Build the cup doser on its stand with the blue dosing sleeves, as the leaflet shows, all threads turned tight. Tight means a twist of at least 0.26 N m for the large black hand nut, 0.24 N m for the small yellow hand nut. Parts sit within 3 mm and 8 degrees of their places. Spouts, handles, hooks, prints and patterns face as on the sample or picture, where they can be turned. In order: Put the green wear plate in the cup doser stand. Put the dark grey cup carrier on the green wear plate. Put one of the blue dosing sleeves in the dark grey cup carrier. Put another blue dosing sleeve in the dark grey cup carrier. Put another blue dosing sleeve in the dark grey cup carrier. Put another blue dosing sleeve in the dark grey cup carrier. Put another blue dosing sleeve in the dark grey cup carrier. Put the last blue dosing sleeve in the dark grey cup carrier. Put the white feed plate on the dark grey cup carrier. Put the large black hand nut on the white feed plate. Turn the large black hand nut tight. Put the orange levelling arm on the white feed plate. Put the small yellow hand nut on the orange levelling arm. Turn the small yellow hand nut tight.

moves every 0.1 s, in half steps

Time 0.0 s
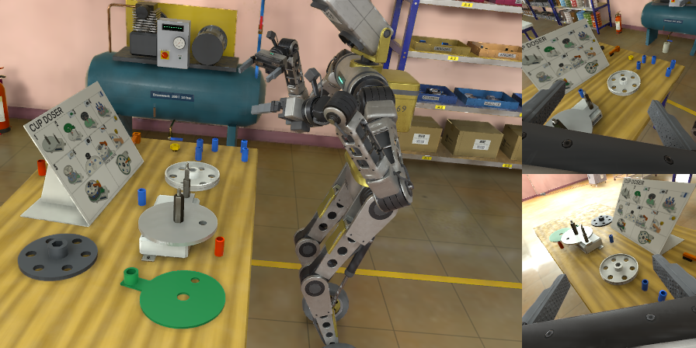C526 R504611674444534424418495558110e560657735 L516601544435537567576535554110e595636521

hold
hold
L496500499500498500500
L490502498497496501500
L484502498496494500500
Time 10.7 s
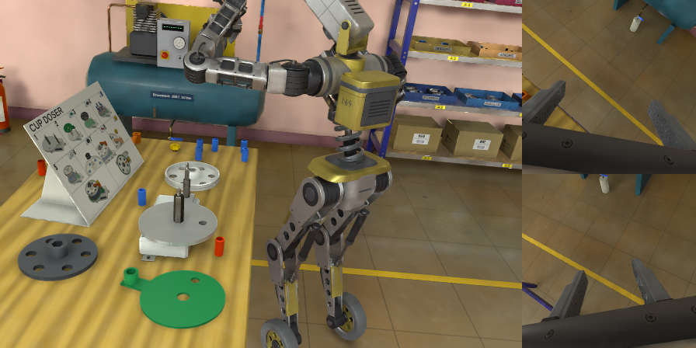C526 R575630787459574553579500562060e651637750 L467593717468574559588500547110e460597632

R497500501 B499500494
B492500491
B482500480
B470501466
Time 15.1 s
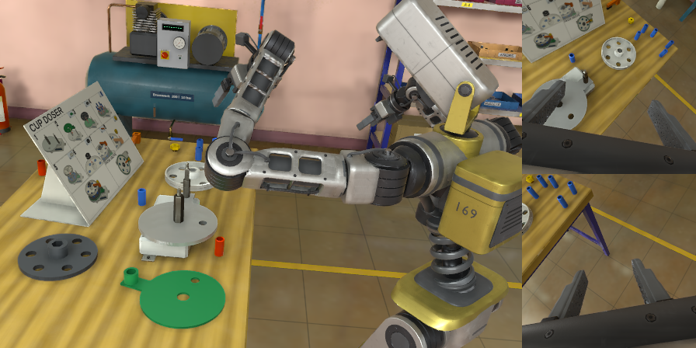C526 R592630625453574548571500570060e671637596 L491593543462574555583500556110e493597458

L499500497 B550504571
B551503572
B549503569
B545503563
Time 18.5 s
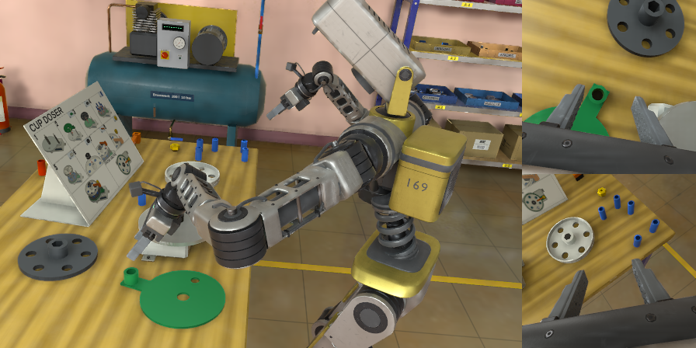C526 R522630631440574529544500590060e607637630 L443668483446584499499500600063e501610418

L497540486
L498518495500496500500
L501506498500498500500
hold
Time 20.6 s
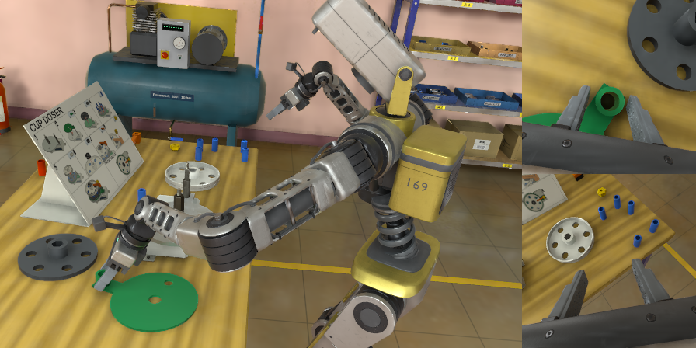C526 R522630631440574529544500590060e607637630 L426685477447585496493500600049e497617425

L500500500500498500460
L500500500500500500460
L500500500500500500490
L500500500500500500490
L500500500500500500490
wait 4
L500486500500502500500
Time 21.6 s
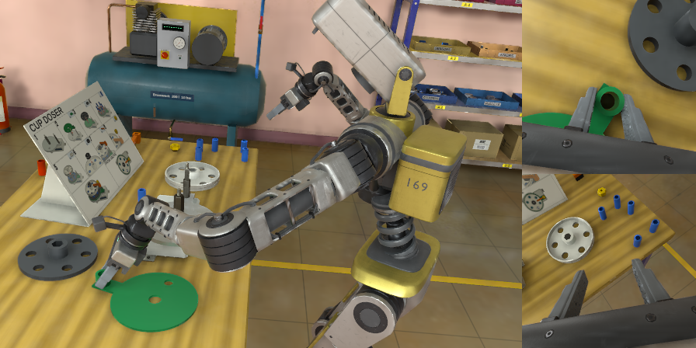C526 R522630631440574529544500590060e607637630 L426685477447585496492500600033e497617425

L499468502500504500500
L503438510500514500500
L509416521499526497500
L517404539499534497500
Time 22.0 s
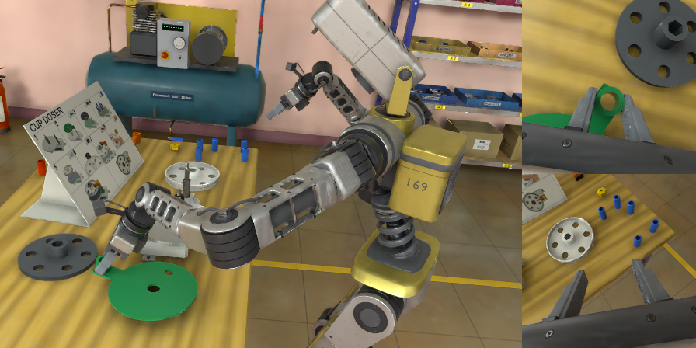C526 R522630631440574529544500590060e607637630 L426674479447585501503500600033e499613422

L523406556501536498500
L528414571500538500500
L533424580500538500500
L539434588501538498500
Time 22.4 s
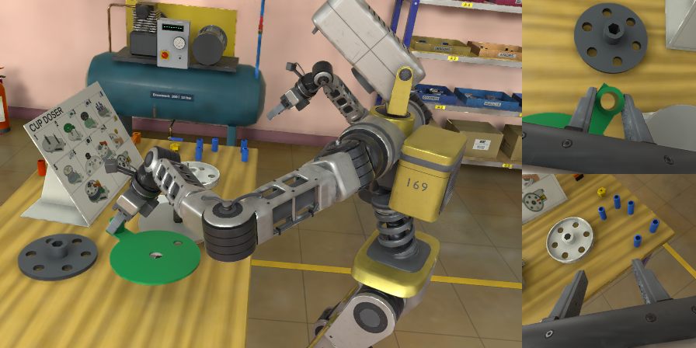C526 R522630631440574529544500590060e607637630 L432655493449585516530500595033e497609422

L541440593499538497500
L543448598498538499500e465498544
L545454599500538500500e466498549
L545458599500538500500
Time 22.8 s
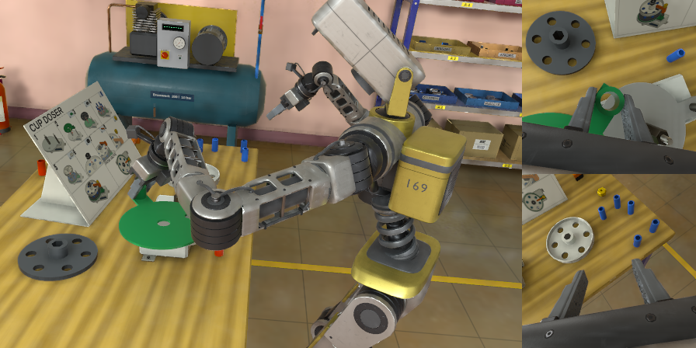C526 R522630631440574529544500590060e606638630 L441644514456585530556500583033e491610431

L546464602500538500500
L547472604498538499500
L549476605498536499500
L549482605499536497500
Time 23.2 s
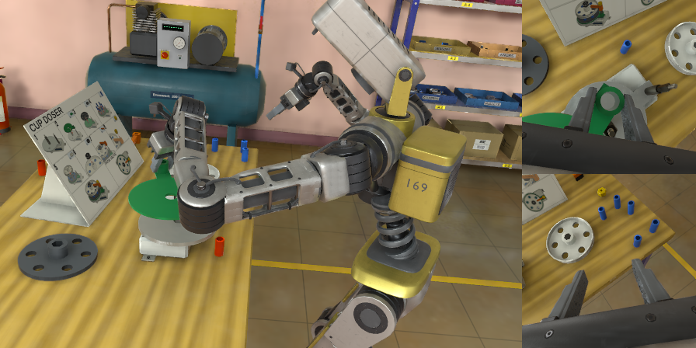C526 R522630631440574529544500590060e606637630 L451638536466585540576500564033e484611446

L548490602500538500500
L545502595500536500500
L541512582500530500500
L529514558498522499500
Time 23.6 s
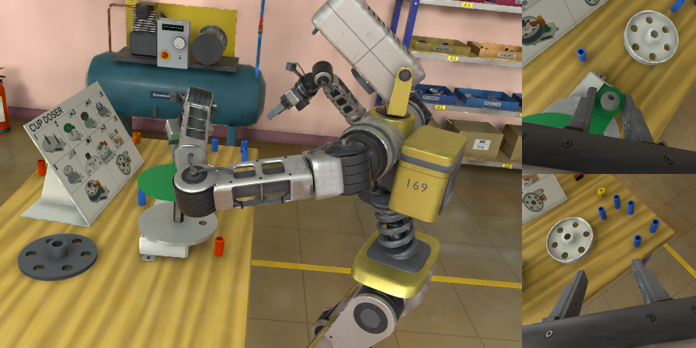C526 R522630631440574529544500590060e606637630 L460638556477585548590500543033e480613462

L517514534498514499500
L508508514
hold
hold
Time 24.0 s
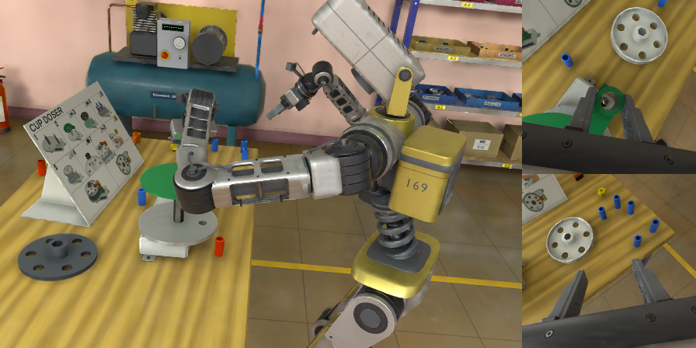C526 R522630631440574529544500590060e606637630 L462640561481585550593499537033e480614465

L499500497497500501500
hold
L501508498
L501518498
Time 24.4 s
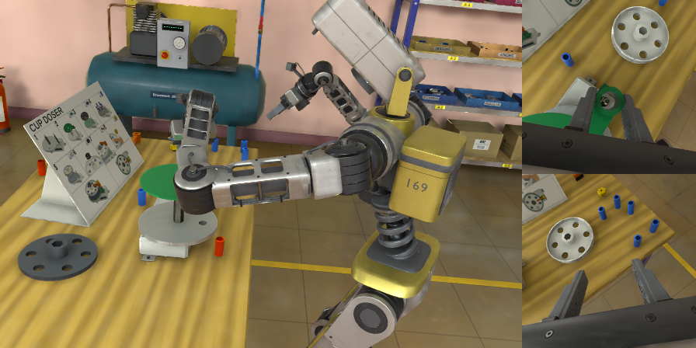C526 R522630631440574529544500590060e606637630 L462641561481585549593500537033e480614465

L500532500
L500540500
L501542498
L501538498497500501500
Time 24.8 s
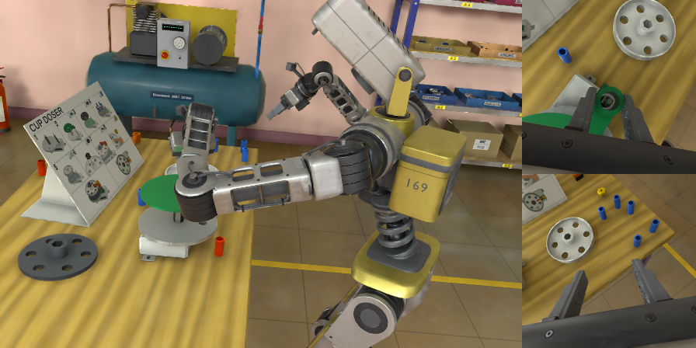C526 R522630631440574529544500590060e606637630 L462649561481585549593500537033e481618464

L501534498
L500530500
L500526500
L500522500
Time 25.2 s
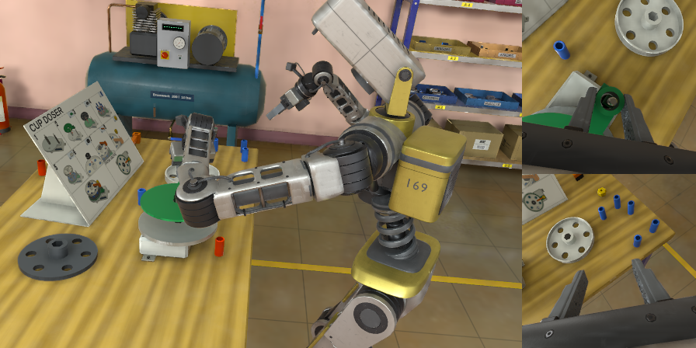C526 R522630631440574529544500590060e606637630 L462656561480585549593500537033e482621464

hold
L501504498
hold
hold
L500506500
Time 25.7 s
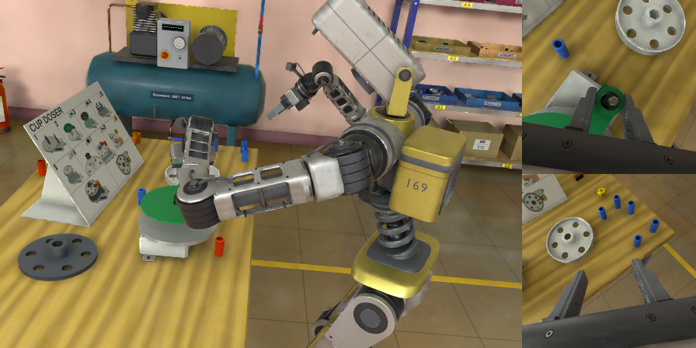C526 R522630631440574529544500590060e606637630 L462657561480585549593500537033e482621463

L500516500
L500528500
L500534500
L501538498
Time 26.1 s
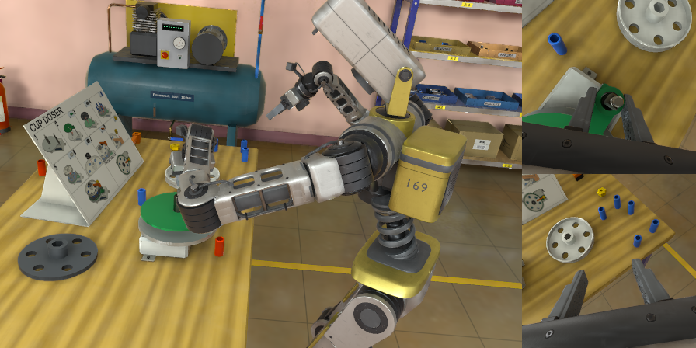C526 R522630631440574529544500590060e606637630 L462663561480585549593500537033e483624463

L501538498
L501530498
L500520500
L500508500
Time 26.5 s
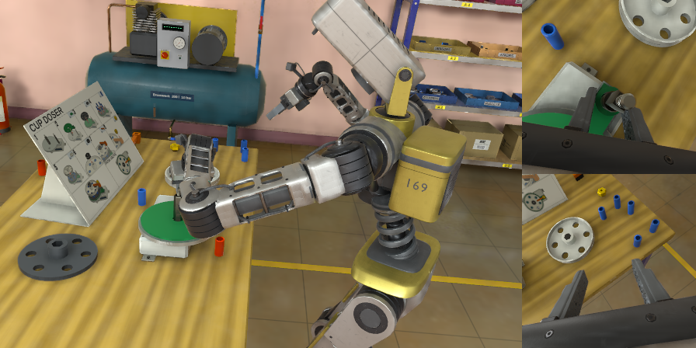C526 R522630631440574529544500590060e606637630 L462669561480585549593500537033e484626463

hold
hold
L501502498500500500513
hold
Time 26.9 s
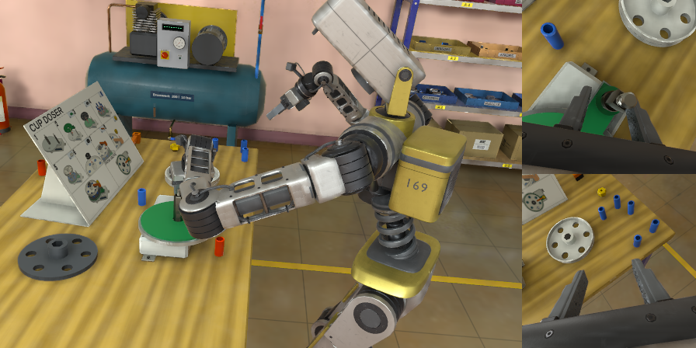C526 R522630631440574529544500590060e606637630 L462669561480585549593500537046e484627463

hold
hold
hold
hold
L500488500
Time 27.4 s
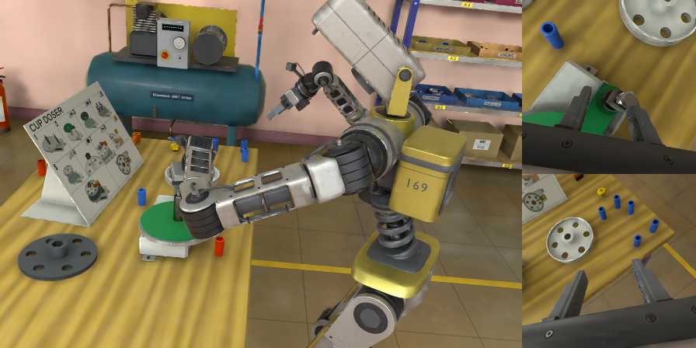C526 R522630631440574529544500590060e606637630 L462669561480585549593500537046e484627463

L499472502
L499448504500496500500e490472505
L495428507502492501500
L487412516502484501500
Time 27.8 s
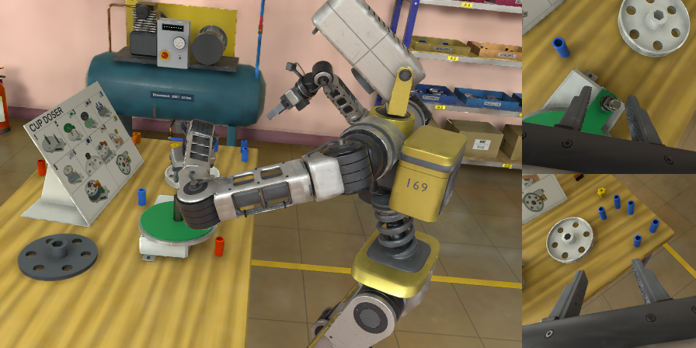C526 R522630631440574529544500590060e606637630 L462659562479585549592500539046e482622464

L479406526504478501500
L463418522504478501500
L448438506504478501531
L435468479504480501500
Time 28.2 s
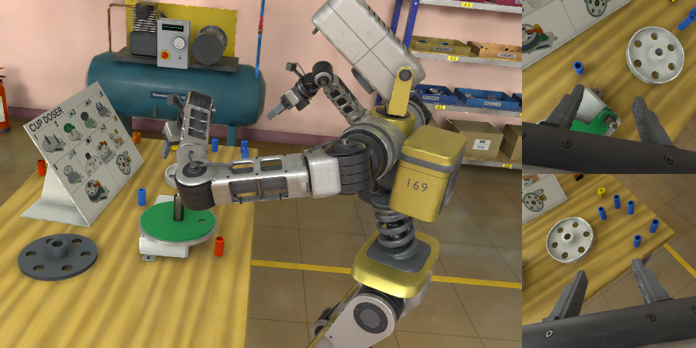C526 R522630631440574529544500590060e607637630 L453641565469583547584500555077e480615470

L426494454503478503500
L423516433503478503500
L427528424503478503500
L431534417503478503500
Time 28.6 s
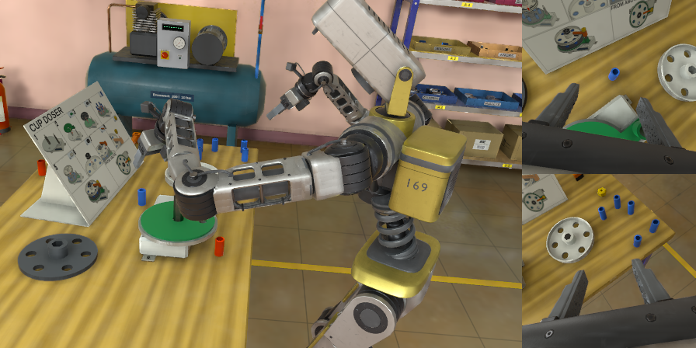C526 R522630631440574529544500590060e607637630 L437645550460581543574500568077e481615461

L434536416503478503500
L437538415503478503500
L439540414501480503500
L441540415501480503500
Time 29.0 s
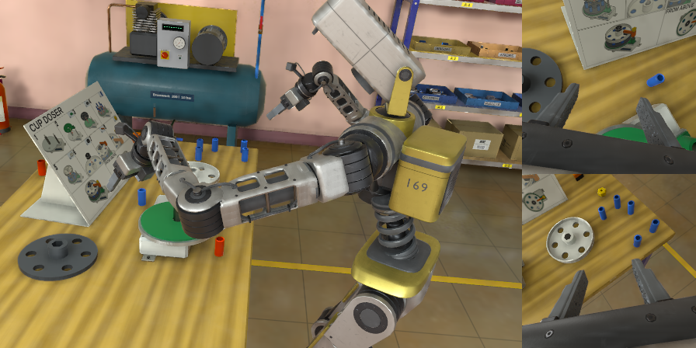C526 R522630631440574529544500590060e607637630 L424653532453580537562500578077e484618450

L440540417501480503500
L438540416501480503500
L438540416503482503500
L435540419503482503500
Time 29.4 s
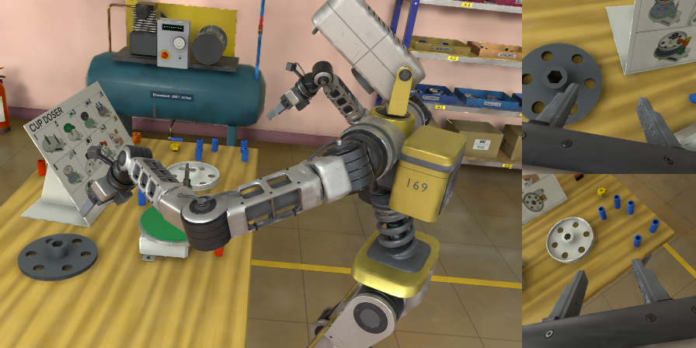C526 R522630631440574529544500590060e607637630 L411662514446578532551500586077e487619442

L434540421501482503500
L432536433501484503500
L436530445501486503500e494502515
L449520465501490503500
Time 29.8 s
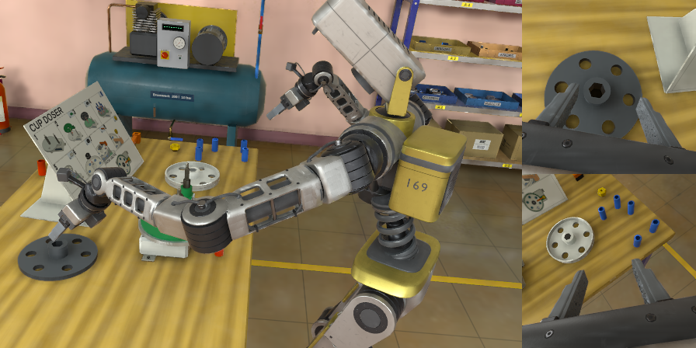C526 R522630631440574529544500590060e607637630 L397669500442577526541500591077e487621443

L467510481499494502500
L486506492
hold
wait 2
L496510500500500500494
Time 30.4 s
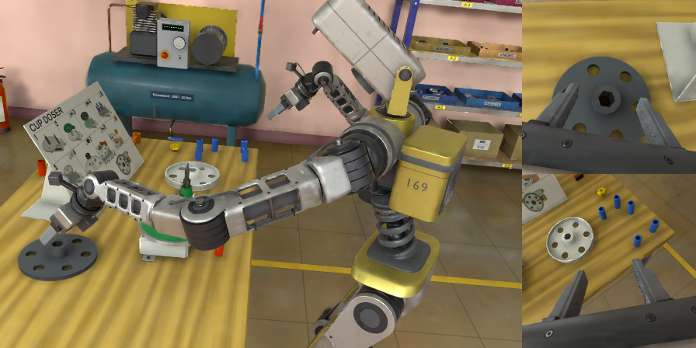C526 R522630631440574529544500590060e607637630 L394670499441577525539500592077e486621445

L492524503500500500486
L491544505
L491556505
L493550502
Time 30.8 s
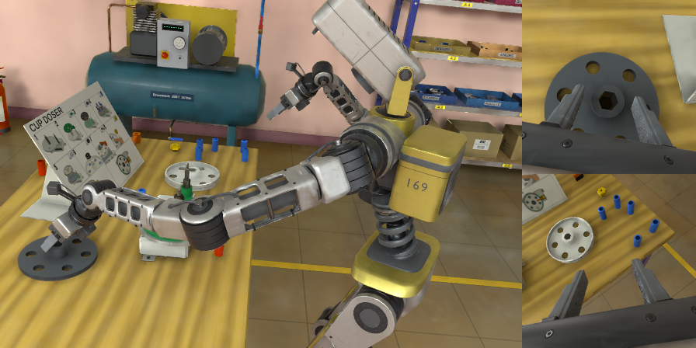C526 R522630631440574529544500590060e607637630 L393678499441577525539500592063e486624449

L497534501
L499516502
L500506500
hold
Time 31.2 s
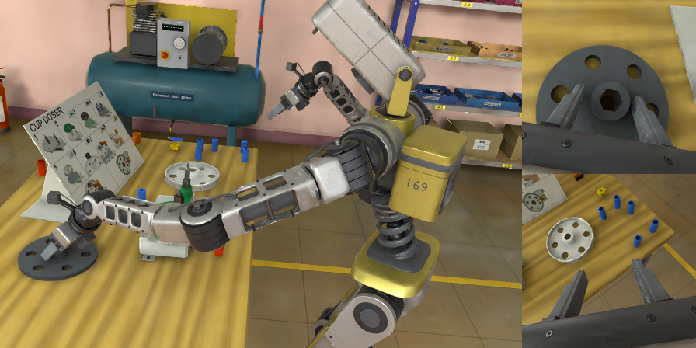C526 R522630631440574529544500590060e607637630 L392683500441577525539500592063e486626451

L500500500500498500460
L500500500500498500460
L500500500499500502460
L500500500499500502490
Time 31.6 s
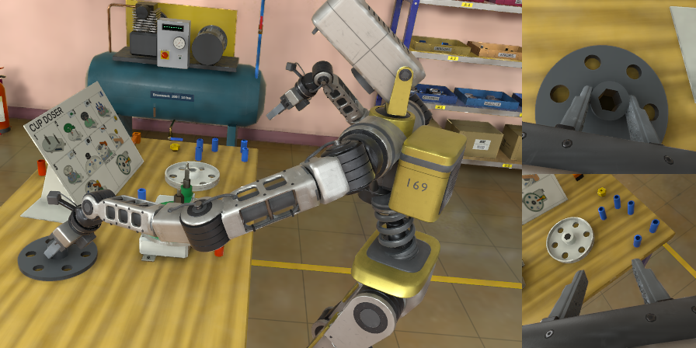C526 R522630631440574529544500590060e607637630 L392683500441577525539500592044e486626451

L500500500500500500490
L500500500500500500490
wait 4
L500486500
L502468501
L505434504499502502500
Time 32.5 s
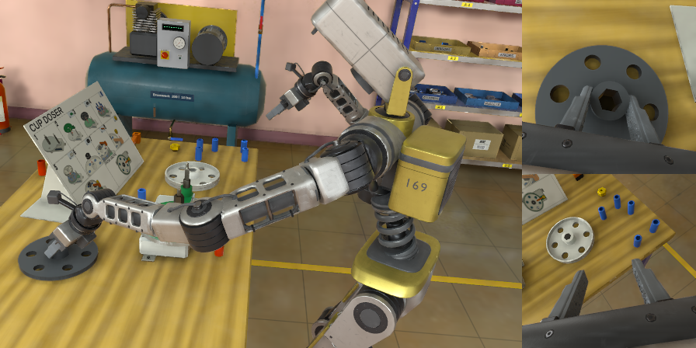C526 R522630631440574529544500590060e607637630 L393682499442578524539500592044e486625450

L513404510503504503500
L532388512503504503500
L548390519501504503500
L563398527501506503500
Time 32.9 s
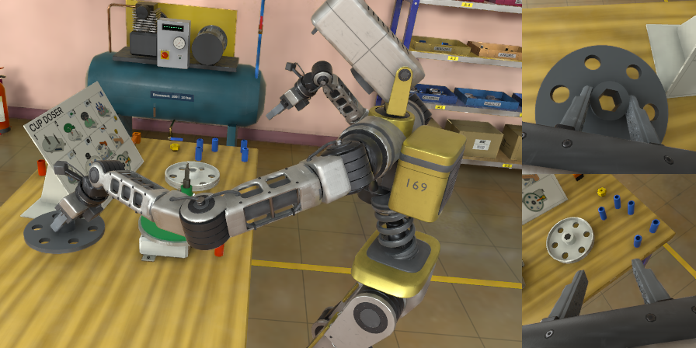C526 R522630631440574529544500590060e607637630 L397665501442577526541501591044e487618442

L576412532502506501500
L584422533502506501500
L589430537
L594440539501504503500
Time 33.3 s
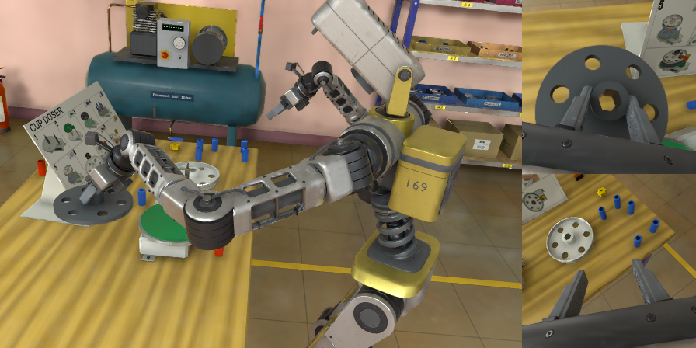C526 R522630631440574529544500590060e607637630 L415647509443577528544500590044e489613436

L598446540501506503500
L602456540502506501500
L604462541502506501500e499486497
L606472541502506501500
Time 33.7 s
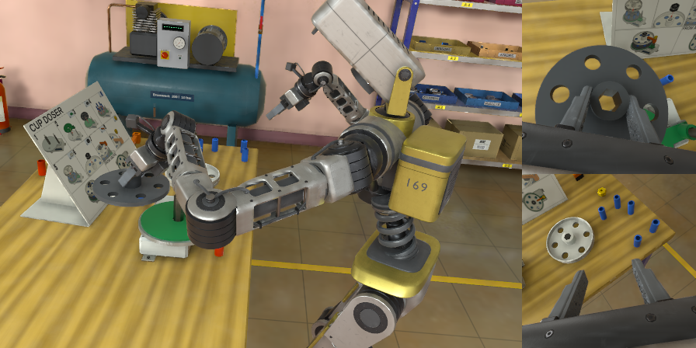C526 R522630631440574529544500590060e607637630 L437639517444577530548500588044e489611434

L604480541502506501500
L596496540
L581508534499504502500
L559514525
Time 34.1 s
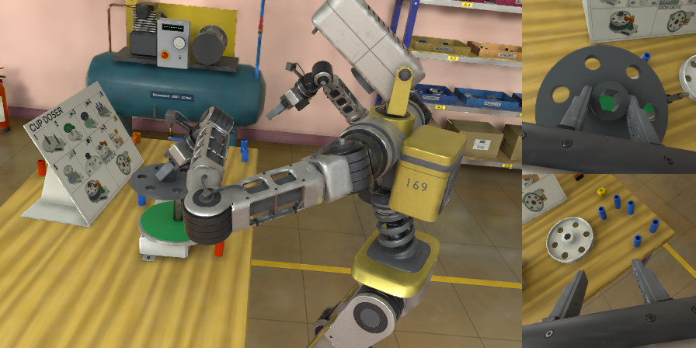C526 R522630631440574529544500590060e607637630 L456638525445577531550501587044e487613438

L537512515502504501500
L517506507502502501500
hold
hold
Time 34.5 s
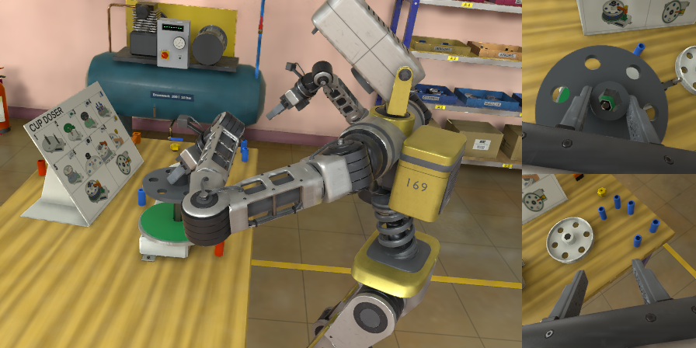C526 R522630631440574529544500590060e607637630 L461641527445577532551501586044e487614439

hold
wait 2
L503492499
hold
hold
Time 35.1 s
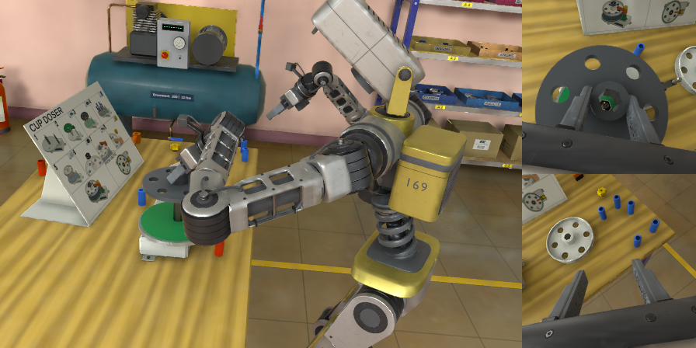C526 R522630631440574529544500590060e607637630 L461641527445577532551501586044e487614439

hold
L503504499
L503514499
L503528499
L502534501
